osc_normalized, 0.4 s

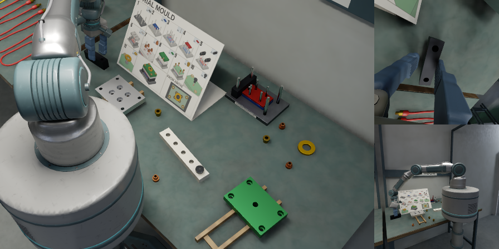R 416 537 43, -19 -2 -98, -98 -8 19, 39. Base. Camera -175 -593 1156, 43 44 -79, 71 -70 0

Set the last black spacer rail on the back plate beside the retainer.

[0.000, 0.000, 0.000, -0.003, 0.003, 0.000, 0.99, 0.000, 0.000, 0.000]
